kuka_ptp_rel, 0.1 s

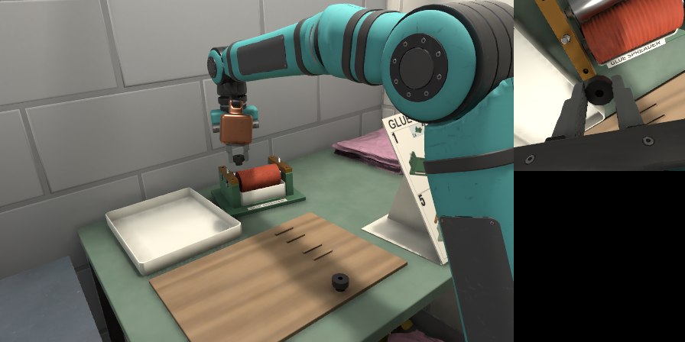R joints 9 14 83 0 83 -158, 795 -113 951, -1 1 -100, -51 -86 0, 28. Base. Camera 59 404 1256, 74 -57 -36, -64 -77 -8

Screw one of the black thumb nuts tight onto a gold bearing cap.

PTP_REL {A1 0.04, A2 0.84, A3 -0.71, A4 0.18, A5 0.01, A6 -1.67}
GRIP(0.1)
